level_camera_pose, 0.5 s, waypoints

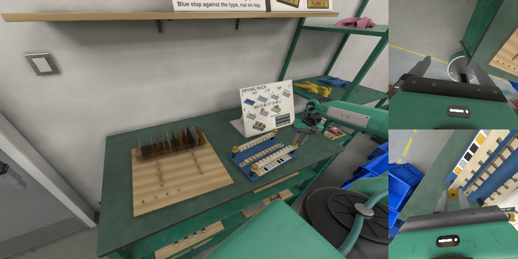R 535 527 567, -1 100 0, -96 -1 28, 25. L -508 361 186, 0 100 0, 85 0 53, 110. Base. Head -32 38. Camera 624, 0 62 78, 100 0 0
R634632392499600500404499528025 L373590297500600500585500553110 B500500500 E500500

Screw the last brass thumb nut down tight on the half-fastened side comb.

R634634392499600500404499528016
